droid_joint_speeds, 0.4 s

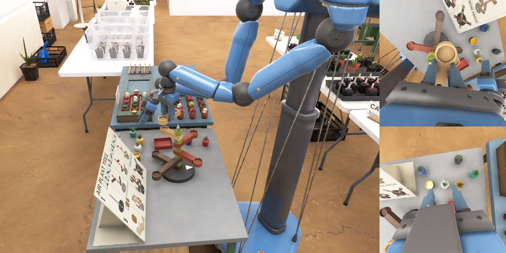R joints 27 3 96 4 -69 -7, 519 -423 195, 47 -17 -87, -34 -94 0, 45. L joints -47 40 67 0 -107 -110, 471 -208 316, 0 -1 -100, 38 -92 1, 29. Torso joints 833. Base. Camera 960 831 989, -42 -73 -53, -87 49 2

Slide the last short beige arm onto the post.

[0.01, 0.00, -0.01, 0.00, 0.00, -0.01, 0.52, 0.12, -0.16, 0.18, -0.01, -0.04, -0.13, 0.82, 0.000, 0.000, 0.000, 0.000]
